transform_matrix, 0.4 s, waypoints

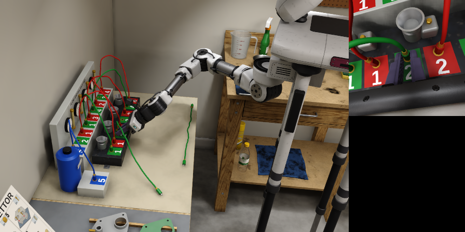R 815 202 61, 72 20 -67, 26 -97 -1, 13. Base. Camera 166 1473 1087, 25 -80 -55, -94 -33 5
matrix: 0.646 0.259 0.718 0.815 0.164 -0.966 0.201 0.202 0.746 -0.012 -0.666 0.061; gripper: 0.013
base: 0.000 0.000 0.000

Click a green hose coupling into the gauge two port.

matrix: 0.645 0.259 0.719 0.814 0.164 -0.966 0.200 0.201 0.746 -0.011 -0.666 0.064; gripper: 0.026
